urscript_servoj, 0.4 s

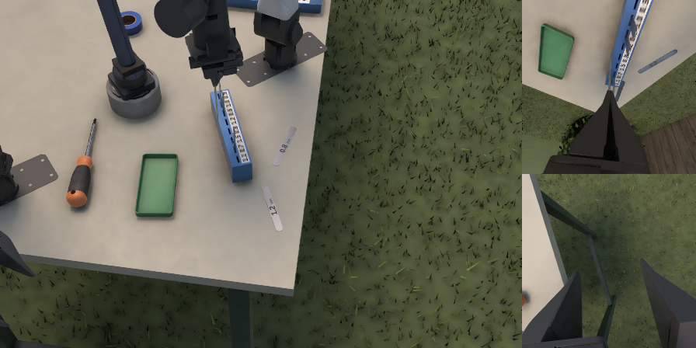R joints -34 -8 124 58 61 108, 346 -349 115, 36 35 -87, 65 -76 -4, 75. L joints 61 -6 99 76 100 41, 184 77 167, 25 -8 -97, 33 95 1, 0. Camera 898 -306 970, -50 34 -80, 55 83 0
servoj([-0.5959, -0.1466, 2.1655, 1.0113, 1.0571, 1.8801]) # right
rq_move(0) # right
servoj([1.0719, -0.1016, 1.7222, 1.3294, 1.7511, 0.7219]) # left
rq_move(255) # left

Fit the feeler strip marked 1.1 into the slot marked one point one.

servoj([0.9070, 0.0714, 1.5639, 1.2675, 1.7175, 0.5562]) # left
